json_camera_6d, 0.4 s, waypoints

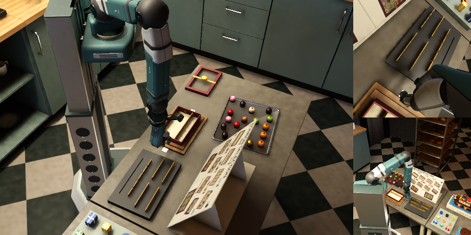R -45 95 1528, 31 20 93, -46 89 -3, 0, tips 30 48 120, 20 38 68, 4 48 120. Base. Camera 1231, 2 -70 -71
{"arm": {"position": [-0.045, 0.095, 1.528], "rotation": [0.830, 0.420, -0.368, -0.462, 0.886, -0.031], "gripper": 0.000, "thumb": [0.030, 0.048, 0.120], "index": [0.020, 0.038, 0.068], "middle": [0.004, 0.048, 0.120]}, "base": [0.000, 0.000, 0.000]}

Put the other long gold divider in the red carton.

{"arm": {"position": [-0.103, 0.161, 1.473], "rotation": [0.844, 0.396, -0.361, -0.441, 0.896, -0.048], "gripper": 0.000, "thumb": [0.030, 0.048, 0.121], "index": [0.020, 0.038, 0.068], "middle": [0.004, 0.048, 0.120]}, "base": [0.000, 0.000, 0.000]}
